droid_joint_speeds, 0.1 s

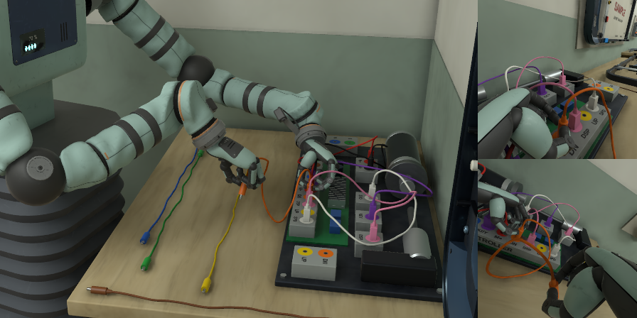R joints 44 13 -50 96 41 -99 106, 472 43 930, 1 25 -97, 100 -9 -1, 3, tips 15 27 91, 16 47 93, 5 38 53. L joints 32 28 -19 66 99 -55 11, 567 151 895, -9 -72 -68, -98 19 -7, 2, tips 19 -28 92, 15 -47 92, 5 -37 53. Torso joints 331. Base. Camera 918 -997 1484, -37 84 -40, 91 41 1

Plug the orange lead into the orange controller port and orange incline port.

[0.00, 0.00, 0.00, 0.00, 0.00, 0.00, 0.00, 1.00, 0.000, 0.000, 0.000, 0.000, 0.000, 0.000, 0.000, 0.000, 0.000, 0.00, -0.21, 0.38, -0.54, 0.90, -0.31, -0.76, 1.00, 0.000, 0.000, 0.000, 0.000, 0.000, 0.000, 0.000, 0.000, 0.000, 0.000, 0.000, 0.000, 0.00]
